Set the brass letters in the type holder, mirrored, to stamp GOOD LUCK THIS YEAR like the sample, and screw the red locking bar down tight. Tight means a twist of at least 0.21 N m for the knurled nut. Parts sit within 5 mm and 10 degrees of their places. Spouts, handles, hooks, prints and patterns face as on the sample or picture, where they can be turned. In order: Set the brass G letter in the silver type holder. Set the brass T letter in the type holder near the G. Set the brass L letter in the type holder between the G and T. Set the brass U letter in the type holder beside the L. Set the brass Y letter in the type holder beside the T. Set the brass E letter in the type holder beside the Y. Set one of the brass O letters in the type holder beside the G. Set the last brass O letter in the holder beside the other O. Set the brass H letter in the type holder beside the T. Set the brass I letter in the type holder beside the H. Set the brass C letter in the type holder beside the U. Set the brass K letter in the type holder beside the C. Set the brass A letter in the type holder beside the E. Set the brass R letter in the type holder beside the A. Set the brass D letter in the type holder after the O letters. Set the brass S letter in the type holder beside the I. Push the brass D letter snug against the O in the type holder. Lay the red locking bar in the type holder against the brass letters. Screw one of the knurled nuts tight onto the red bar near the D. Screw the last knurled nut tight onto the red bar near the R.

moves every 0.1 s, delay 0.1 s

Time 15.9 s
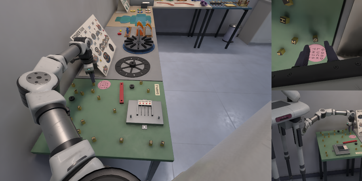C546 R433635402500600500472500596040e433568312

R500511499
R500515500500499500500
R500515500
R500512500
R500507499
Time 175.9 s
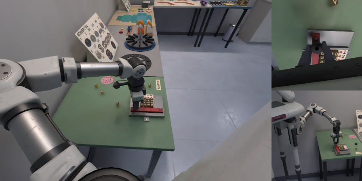C546 R500633347500600500477500597029e427552299

R493502499500496500500
R497504500
R499506500
R500507500
R500505500
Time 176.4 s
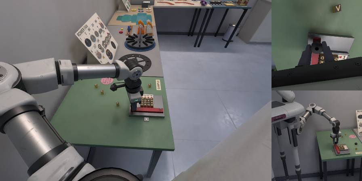C546 R498635347500600500474500597029e426552298

R500503500
hold
hold
R501501500500511500500
R501501500500525499500
R501501500500540499500
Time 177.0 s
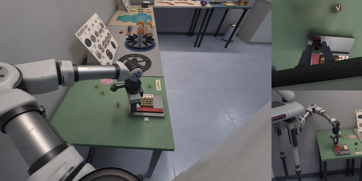C546 R498636347500600500485500599029e425554298

R501501500500550499500
R501501500500555499500
R501501500500556499500
R501501499500557499500
R501501499500557499500
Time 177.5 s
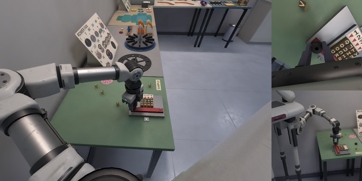C546 R498636347499600500571500570029e424559299

R501501499499556499500
R501501499499556499500
R501501499499557498500
R501501499499557498500
R501501499499556499500
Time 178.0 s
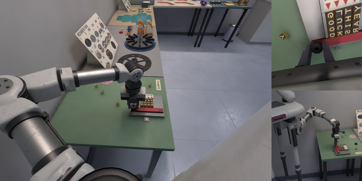C546 R498636347499600501596501474029e423564299

R501501499499556499500
R501501499499556498500
R501501499499556499500
R501501499499556499500
R501501500499557499500
